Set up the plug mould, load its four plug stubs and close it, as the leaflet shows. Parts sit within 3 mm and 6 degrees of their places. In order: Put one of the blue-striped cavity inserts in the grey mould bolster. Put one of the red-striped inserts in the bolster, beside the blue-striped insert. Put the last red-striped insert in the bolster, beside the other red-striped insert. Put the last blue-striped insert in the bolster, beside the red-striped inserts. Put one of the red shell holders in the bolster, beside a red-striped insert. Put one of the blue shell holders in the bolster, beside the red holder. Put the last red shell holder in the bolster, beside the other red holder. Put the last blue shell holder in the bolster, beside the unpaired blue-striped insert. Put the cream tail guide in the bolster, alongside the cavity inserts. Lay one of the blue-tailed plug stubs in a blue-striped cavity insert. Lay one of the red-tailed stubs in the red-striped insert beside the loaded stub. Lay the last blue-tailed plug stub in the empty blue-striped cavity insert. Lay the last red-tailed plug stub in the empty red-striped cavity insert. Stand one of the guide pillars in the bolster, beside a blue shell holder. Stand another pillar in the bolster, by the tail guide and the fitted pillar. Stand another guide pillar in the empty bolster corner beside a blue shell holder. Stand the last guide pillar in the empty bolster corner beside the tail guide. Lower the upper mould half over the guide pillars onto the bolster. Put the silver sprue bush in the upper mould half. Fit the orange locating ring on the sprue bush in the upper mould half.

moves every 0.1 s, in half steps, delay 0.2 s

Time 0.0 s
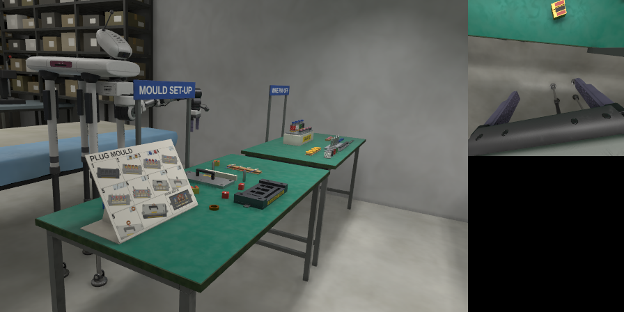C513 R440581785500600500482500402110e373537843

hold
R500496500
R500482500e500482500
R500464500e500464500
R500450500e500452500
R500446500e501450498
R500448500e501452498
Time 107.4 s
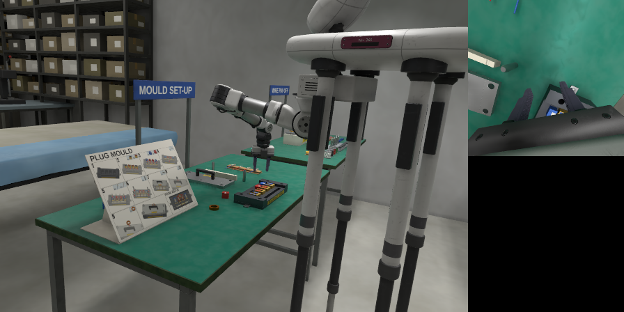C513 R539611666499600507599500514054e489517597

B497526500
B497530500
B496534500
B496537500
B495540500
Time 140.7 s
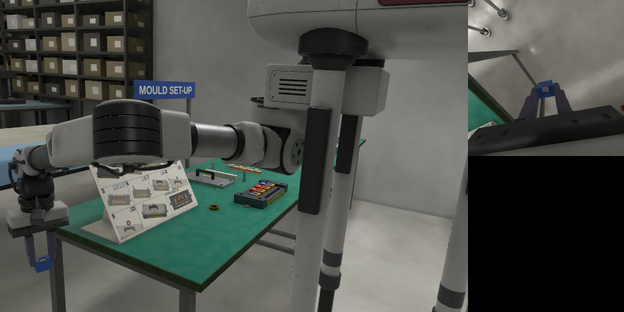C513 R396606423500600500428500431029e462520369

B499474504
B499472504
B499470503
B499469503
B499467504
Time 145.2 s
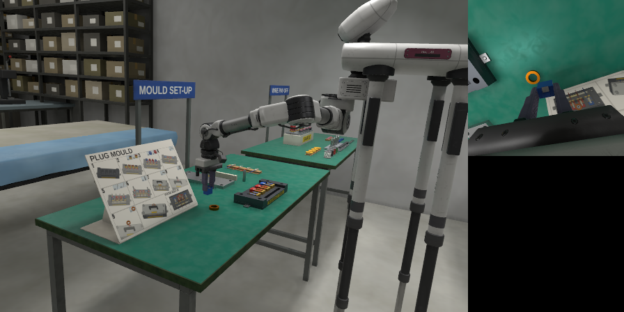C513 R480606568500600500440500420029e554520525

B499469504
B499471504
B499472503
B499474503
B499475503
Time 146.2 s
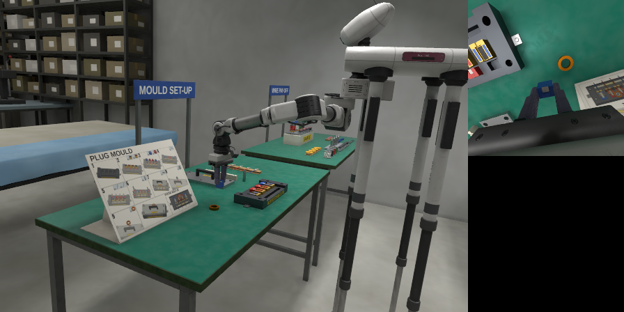C513 R491606591500600500442500419029e566520550

B499487501
B500489501
B500491501
B500492501
B500494501
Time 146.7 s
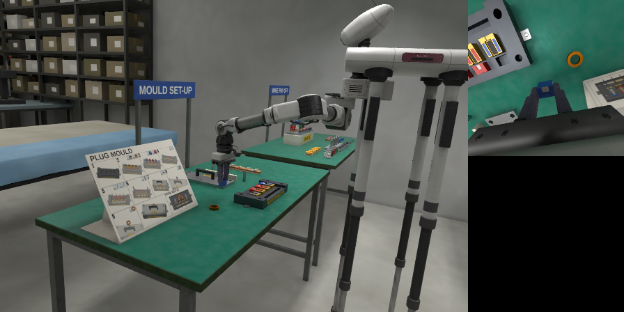C513 R493606597500600500442500418029e569520556

hold
hold
hold
hold
hold
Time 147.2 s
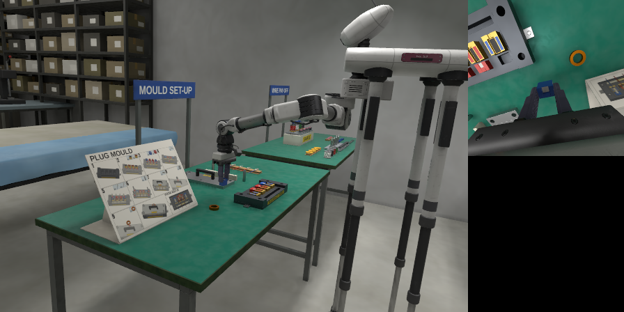C513 R494607598500600500442500418029e570520558

R516500505500498500500
R533500511500496500500
R552500518500494500500
R567500524500492500500
R581504528500490500500
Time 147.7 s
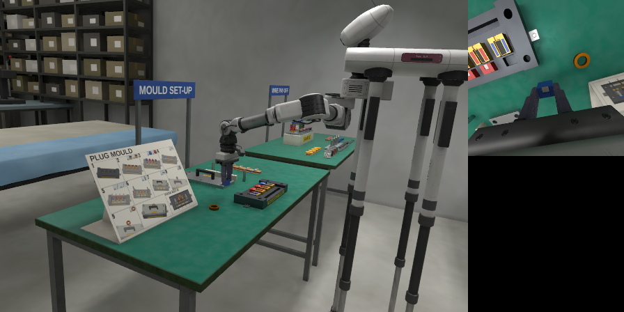C513 R498607599500600500444500417029e571520557

R585510530500490500500
R575518527501490498500
R559524522501492498500
R535528512
R514528504
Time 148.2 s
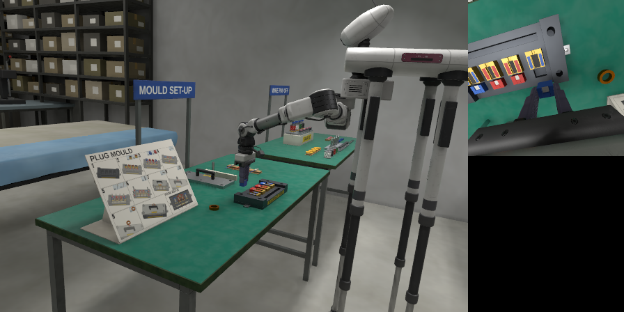C513 R518609607500600500451500413029e580515553

R502518501
hold
hold
hold
hold
hold
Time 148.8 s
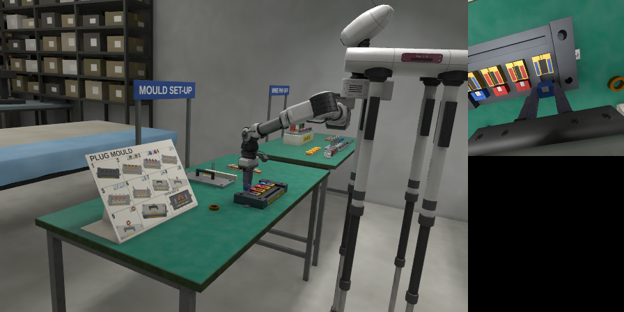C513 R521614608500600500452500412029e581517553

R499500497
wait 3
R505510496
R510520492497500501500
R507522492
R502518497
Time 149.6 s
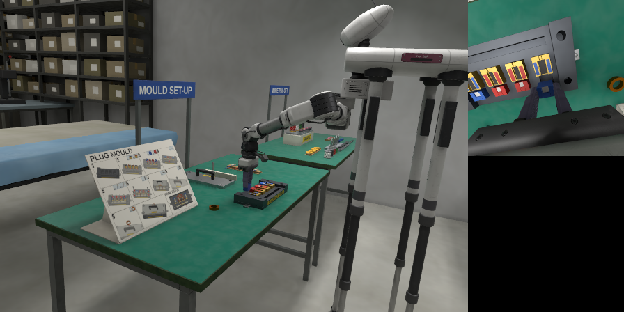C513 R521615607500600500452500412029e581518552

R500514500
R500512500
R500510500
R500510500
hold
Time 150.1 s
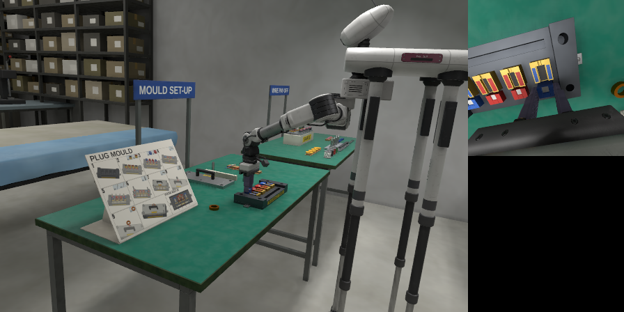C513 R522619606500600499452499412029e581520552

R500502500
hold
hold
R500508500
R500516500500500500510
R500514500500500500505
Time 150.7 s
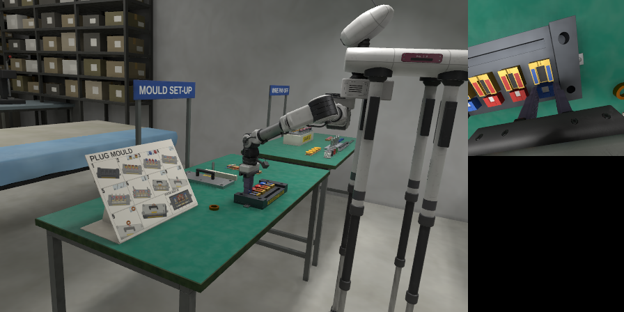C513 R522621606500600499452499412029e580521552

hold
hold
hold
hold
hold
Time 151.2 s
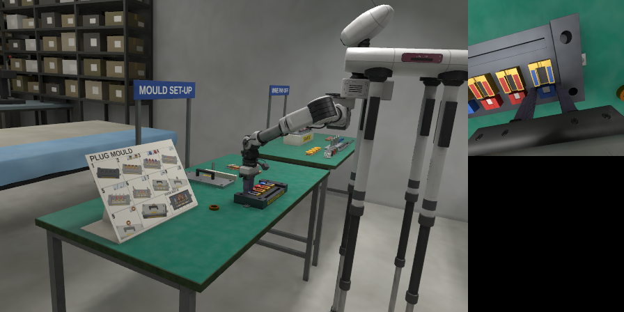C513 R522623606500600499452499412035e580522552

hold
R500480500
R499462506500500500504
R489456530
R476460558
R466472583
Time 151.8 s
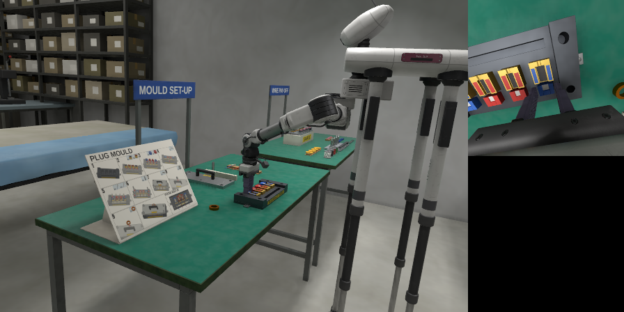C513 R522619606500600499452499412034e580520552

R463482592
R460490600
R460494600
R459498599
R459498599
